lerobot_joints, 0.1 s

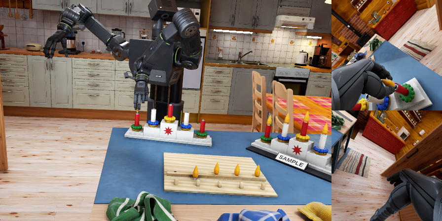R joints -14 128 27 114 101 -54 46, 494 -283 336, 0 0 -100, 100 0 0, 81, tips 13 -10 103, 18 89 104, 3 90 105, -11 90 102, -24 88 86. L joints 127 14 -132 135 69 -74 146, 405 92 137, 3 2 -100, -89 -46 -4, 10, tips 13 -27 104, 20 -50 105, 5 -50 105, -9 -35 47, -18 -35 43. Torso joints 709. Base. Camera 1519 724 480, -88 -39 -26, -42 91 7
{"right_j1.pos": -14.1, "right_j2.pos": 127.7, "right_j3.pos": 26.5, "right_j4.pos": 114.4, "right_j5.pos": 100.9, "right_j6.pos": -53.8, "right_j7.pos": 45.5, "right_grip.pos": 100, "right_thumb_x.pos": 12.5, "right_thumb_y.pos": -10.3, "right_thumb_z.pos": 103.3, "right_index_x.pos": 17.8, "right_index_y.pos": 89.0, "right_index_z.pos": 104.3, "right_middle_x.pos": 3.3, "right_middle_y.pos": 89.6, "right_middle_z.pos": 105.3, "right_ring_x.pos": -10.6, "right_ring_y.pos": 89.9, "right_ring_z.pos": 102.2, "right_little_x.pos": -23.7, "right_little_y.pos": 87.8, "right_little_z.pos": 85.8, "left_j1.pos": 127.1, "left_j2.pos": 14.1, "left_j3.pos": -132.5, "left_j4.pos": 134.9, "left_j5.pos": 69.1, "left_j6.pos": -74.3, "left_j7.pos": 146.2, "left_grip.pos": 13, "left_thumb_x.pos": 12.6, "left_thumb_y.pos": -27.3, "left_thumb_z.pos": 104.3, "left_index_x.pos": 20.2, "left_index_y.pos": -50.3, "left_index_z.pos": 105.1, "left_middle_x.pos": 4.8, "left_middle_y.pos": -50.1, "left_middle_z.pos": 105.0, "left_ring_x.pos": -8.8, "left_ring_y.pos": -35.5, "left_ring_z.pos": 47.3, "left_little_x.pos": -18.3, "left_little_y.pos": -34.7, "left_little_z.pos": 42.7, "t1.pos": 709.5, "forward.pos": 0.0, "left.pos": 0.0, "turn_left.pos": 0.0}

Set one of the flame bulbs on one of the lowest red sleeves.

{"right_j1.pos": -14.1, "right_j2.pos": 127.8, "right_j3.pos": 26.6, "right_j4.pos": 114.3, "right_j5.pos": 101.1, "right_j6.pos": -53.9, "right_j7.pos": 45.5, "right_grip.pos": 100, "right_thumb_x.pos": 12.5, "right_thumb_y.pos": -10.3, "right_thumb_z.pos": 103.3, "right_index_x.pos": 17.8, "right_index_y.pos": 89.0, "right_index_z.pos": 104.3, "right_middle_x.pos": 3.3, "right_middle_y.pos": 89.6, "right_middle_z.pos": 105.3, "right_ring_x.pos": -10.6, "right_ring_y.pos": 89.9, "right_ring_z.pos": 102.2, "right_little_x.pos": -23.7, "right_little_y.pos": 87.8, "right_little_z.pos": 85.8, "left_j1.pos": 127.8, "left_j2.pos": 13.5, "left_j3.pos": -134.6, "left_j4.pos": 136.3, "left_j5.pos": 64.7, "left_j6.pos": -71.9, "left_j7.pos": 145.4, "left_grip.pos": 0, "left_thumb_x.pos": 13.7, "left_thumb_y.pos": -39.3, "left_thumb_z.pos": 100.7, "left_index_x.pos": 19.1, "left_index_y.pos": -44.5, "left_index_z.pos": 102.6, "left_middle_x.pos": 4.7, "left_middle_y.pos": -44.5, "left_middle_z.pos": 102.7, "left_ring_x.pos": -9.0, "left_ring_y.pos": -35.6, "left_ring_z.pos": 47.2, "left_little_x.pos": -18.0, "left_little_y.pos": -34.7, "left_little_z.pos": 42.6, "t1.pos": 708.6, "forward.pos": 0.0, "left.pos": 0.0, "turn_left.pos": 0.0}
